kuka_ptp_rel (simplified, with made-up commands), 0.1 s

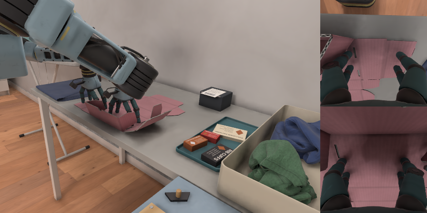R joints 54 13 -75 78 55 -88 -30, 465 -18 14, 0 0 -100, -1 100 0, 112, tips 19 -67 130, 19 67 131, -19 66 131, -19 -67 131. L joints 40 38 -63 107 45 -92 -31, 436 154 28, 12 6 -99, -2 100 6, 96, tips 18 57 131, 19 -55 132, -19 -57 131, -19 57 131. Torso joints 708. Base. Camera -69 -676 404, 70 61 -38, 67 -74 5

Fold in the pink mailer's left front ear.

R: GRIP(102.4)
L: PTP_REL {A1 0.06, A2 -0.91, A3 -0.33, A4 -0.03, A5 -0.38, A6 -0.46, A7 0.70}
L: GRIP(99.0)
